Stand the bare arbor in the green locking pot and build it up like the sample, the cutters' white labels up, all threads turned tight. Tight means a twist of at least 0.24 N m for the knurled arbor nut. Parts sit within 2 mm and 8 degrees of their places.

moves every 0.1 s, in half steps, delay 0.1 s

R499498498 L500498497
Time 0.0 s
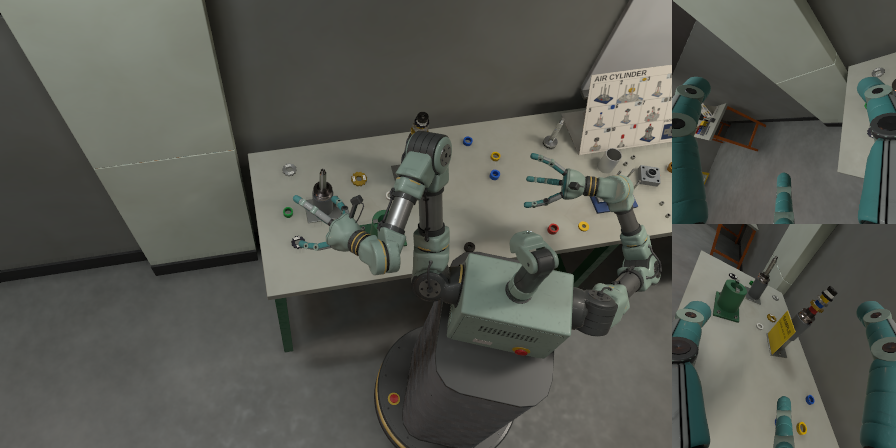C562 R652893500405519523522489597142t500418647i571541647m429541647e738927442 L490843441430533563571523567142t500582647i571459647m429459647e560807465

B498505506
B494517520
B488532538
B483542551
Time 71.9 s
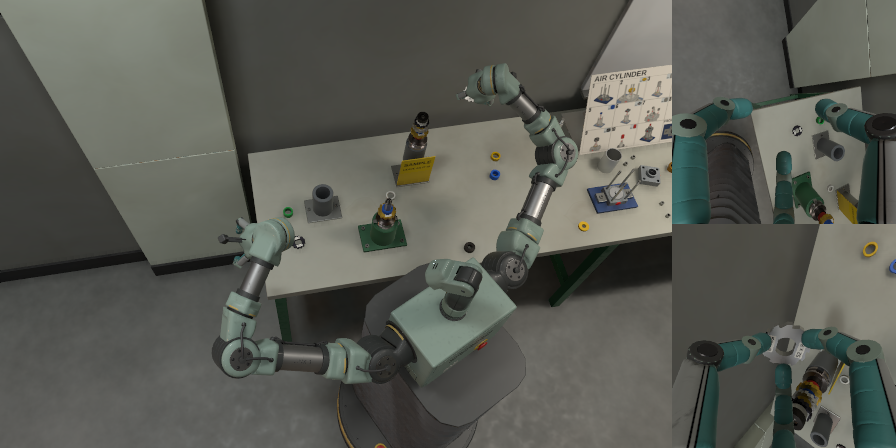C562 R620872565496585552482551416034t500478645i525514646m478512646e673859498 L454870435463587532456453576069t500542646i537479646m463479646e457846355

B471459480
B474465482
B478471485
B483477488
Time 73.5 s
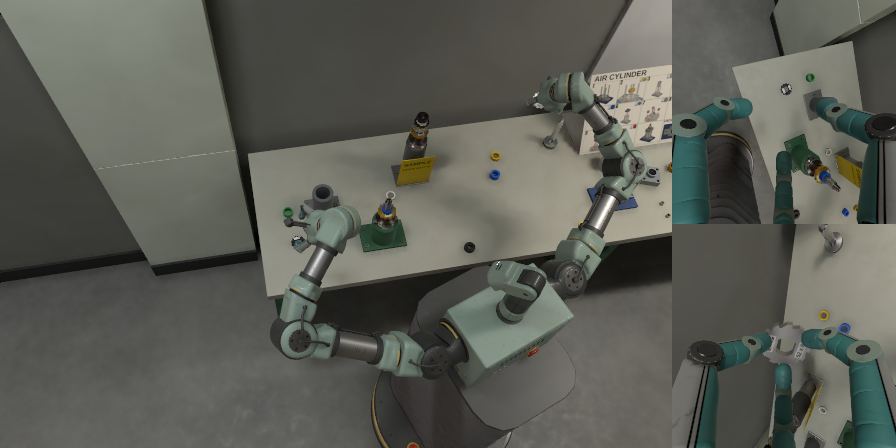C562 R662872560501585552476551417034t500478645i525514646m478512646e706859490 L487870443466587535462453580069t500542646i537479646m463479646e481846363

R464504474497500500500e488488504
R434508457496498501500e479484508
R412510443495496504500
R393514432496494508500
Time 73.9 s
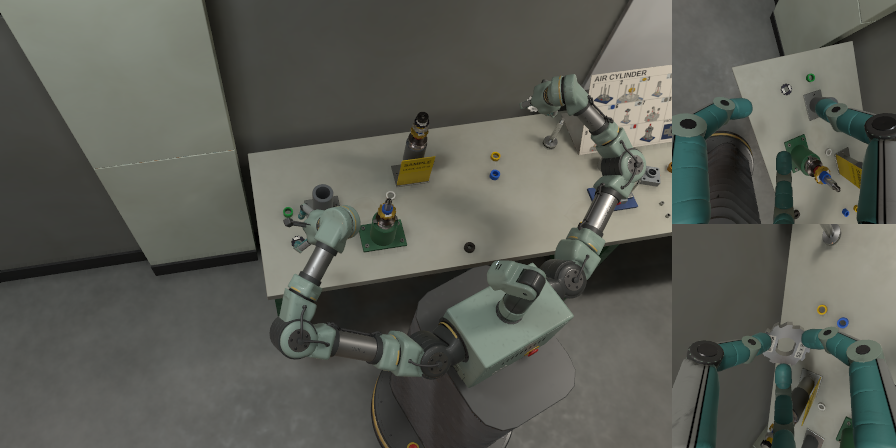C562 R654873555500586551476550417034t500478645i525514646m478512646e704857491 L487870443466587535462453580069t500542646i537479646m463479646e481845363

R383514427497492512500
R380514424496490515500
R380516424497490517500
R380516424497490517500
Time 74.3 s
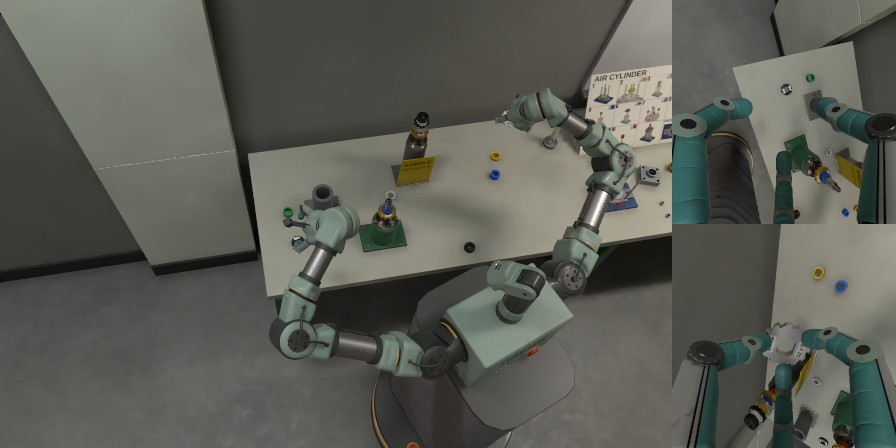C562 R632877542491587549477546414034t500478645i525514646m478512646e696858495 L486871443466587535462453580069t500542646i537479646m463479646e481845363

R380514424496490515500
R380514424493490515500
R380514424492490513500
R379514425492490513500
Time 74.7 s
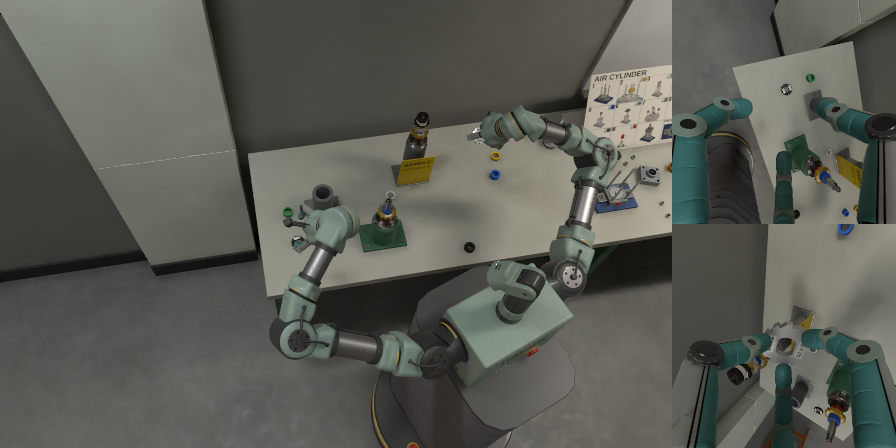C562 R609880528480587546478542412034t500478645i525514646m478512646e682859501 L486871443466587535462453580069t500542646i537479646m463479646e481845363

R379514425492490513500
R380514424492490513500
R381516426491490511500
R381516426484490502500
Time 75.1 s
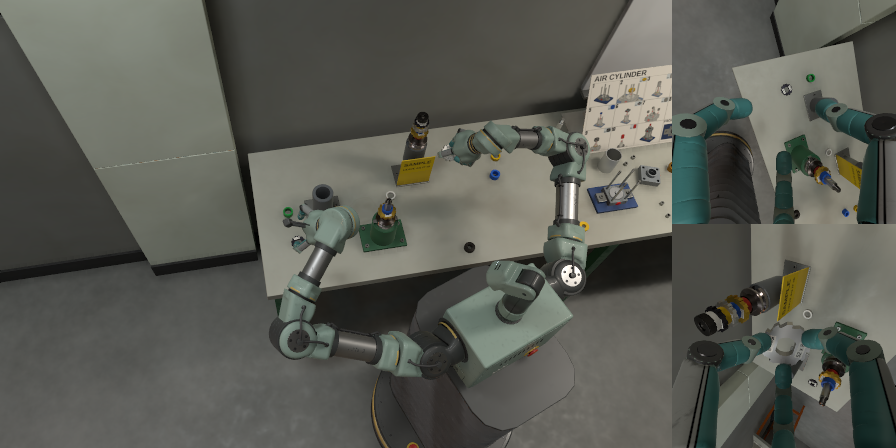C562 R586883514471587540480536409034t500478645i525514646m478512646e663861504 L486871443466587535462453580069t500542646i537479646m463479646e481845363

R381516428476492490500e361498493
R380520431466494473500e344486476
R382522433458494463500
R390524437459496461500
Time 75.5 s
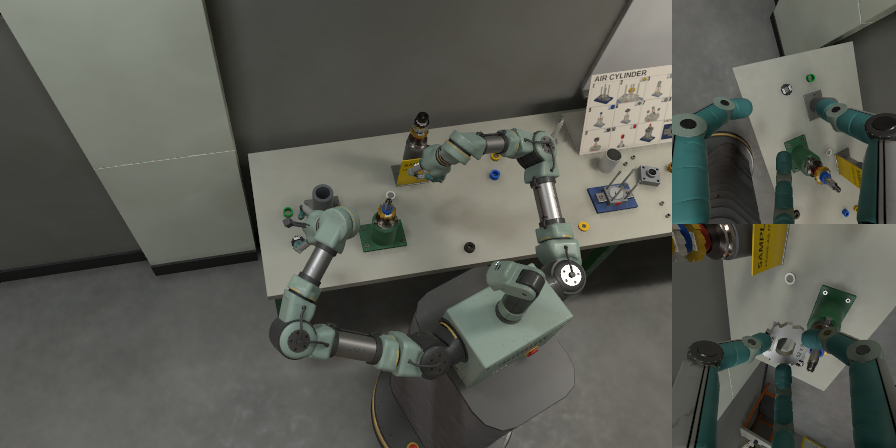C562 R563887501478595523487521403034t500478645i525514646m478512646e635858500 L486871443466587535462453580069t500542646i537479646m463479646e481846363

R402526443464496464500 L503496498
R428530456474498474500
R453530470485498486500
R479520485
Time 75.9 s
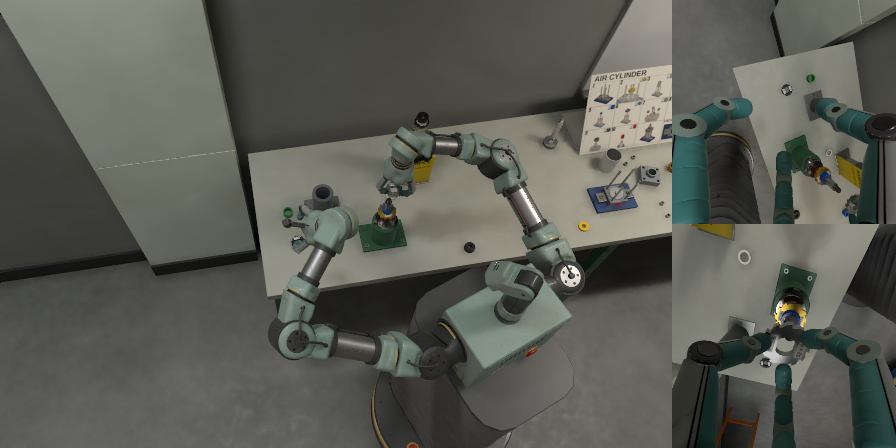C562 R546893490499600502492501400034t500477645i525514646m478512646e613856490 L486871443466587535462453580069t500542646i537479646m463479646e481845363

hold
hold
hold
hold
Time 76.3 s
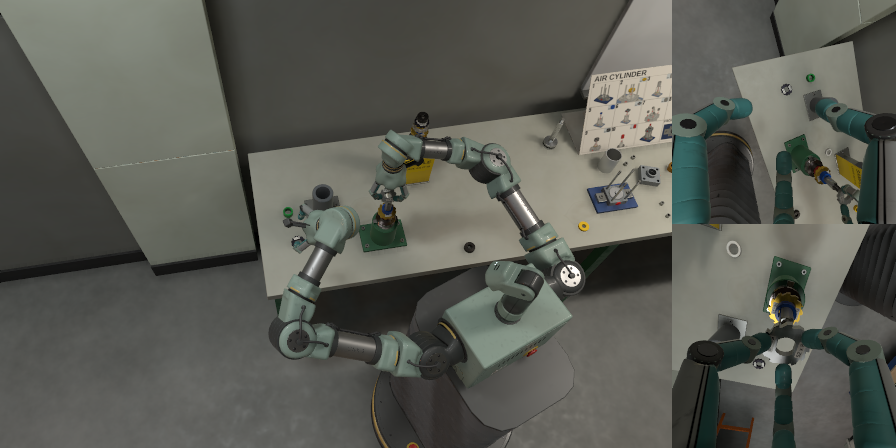C562 R544895489500600500492500400034t500477645i525514646m478512646e612857490 L486870443466587535462453580069t500542646i537479646m463479646e481845363

hold
hold
R506498498
R507498500
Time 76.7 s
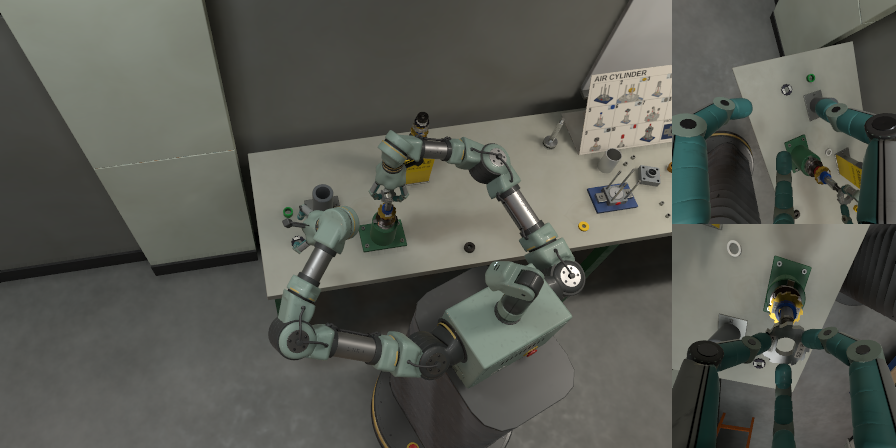C562 R544895489500600500492500400034t500477645i525514646m478512646e612857490 L486871443466587535462453580069t500542646i537479646m463479646e481845363

R507498500
hold
hold
hold
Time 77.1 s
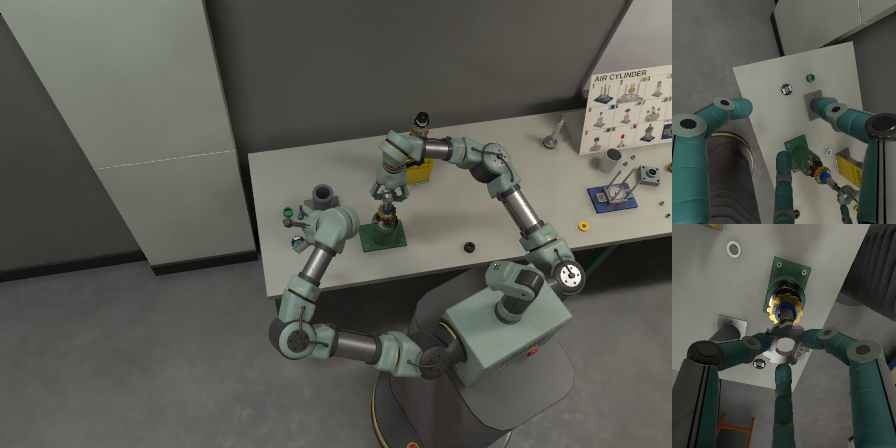C562 R545896489500600500492500400034t500477645i525514646m478512646e612857490 L486871443466587535462453580069t500542646i537479646m463479646e481845363

R507506500
R510518500500502500500
R511530502
R510534500
R507534500
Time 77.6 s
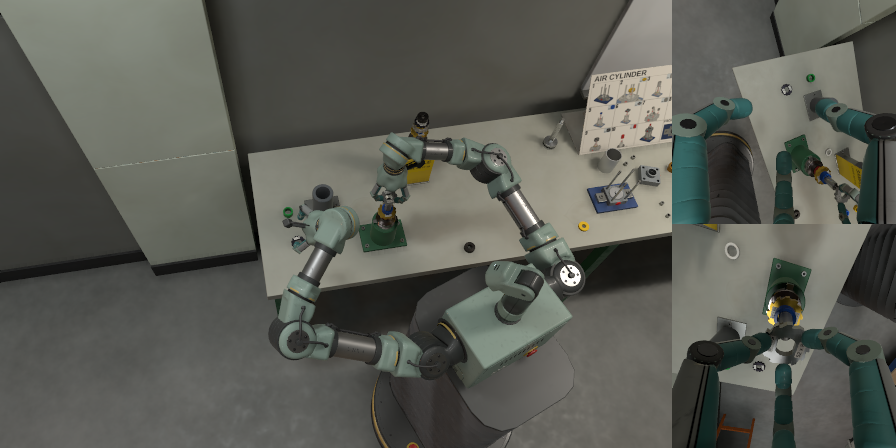C562 R546900489500600500491500400034t500477645i525514646m478512646e614861492 L486871443466587535462453580069t500542646i537479646m463479646e481845363

R504532499
R503538498
R503548498
R503548498
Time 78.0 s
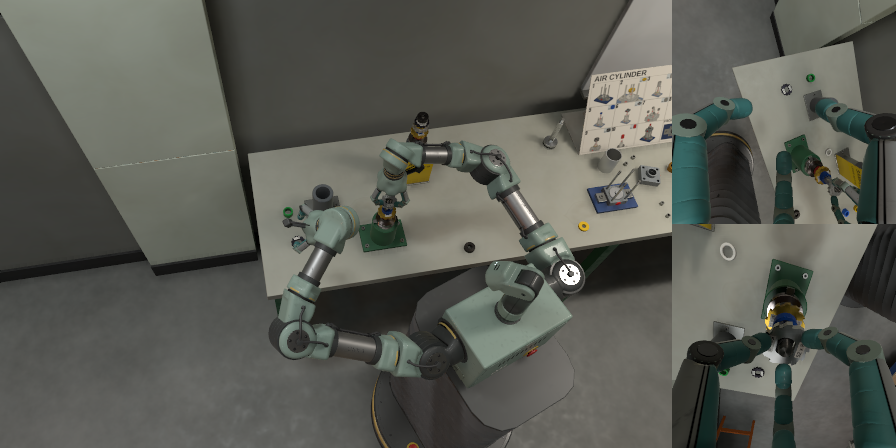C562 R546907489500600500491500400034t500477645i525514646m478512646e614866494 L486871443466587535462453580069t500542646i537479646m463479646e481845363

R504540499
R504522499
hold
hold
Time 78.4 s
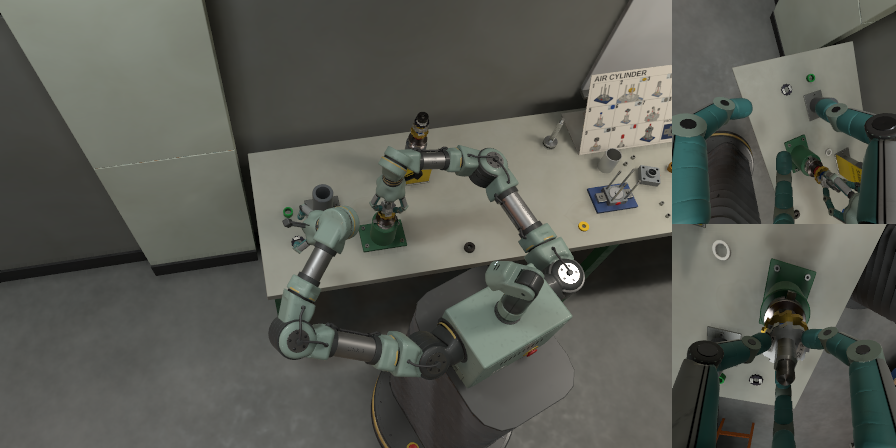C562 R546914490500600500492500400034t500477645i525514646m478512646e615870495 L486871443466587535462453580069t500542646i537479646m463479646e481845363

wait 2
Rt500516492i477487488m523488487
R502496499t500505497i488494494m511494494
R502482499t500491501i502501500m496503500
R503460498t500487502i507505501m491506501
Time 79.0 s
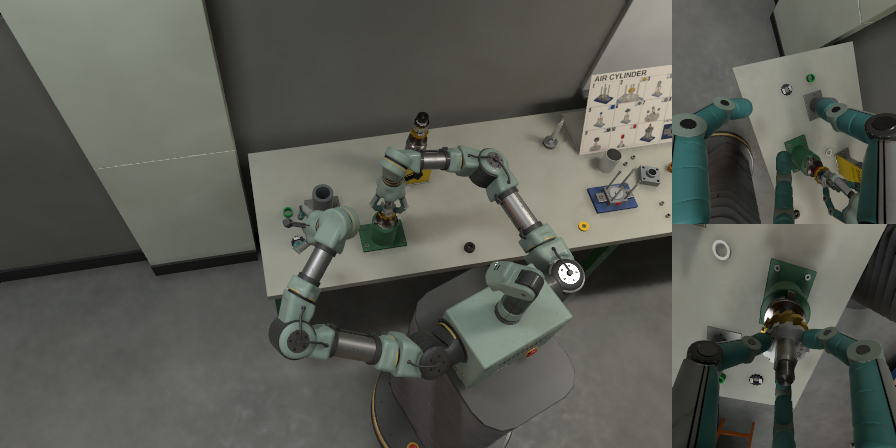C562 R546914489500600500491500400035t500477645i525513645m478511645e614870495 L486871443466587535462453580069t500542646i537479646m463479646e481845363

R504430499t500486502i508506502m489508502e492454486
R507408500501500502500t500493501i506504501m493505501e495442484
R523396511506500508500t500498500i502501500m497502500
R543396525514498519500
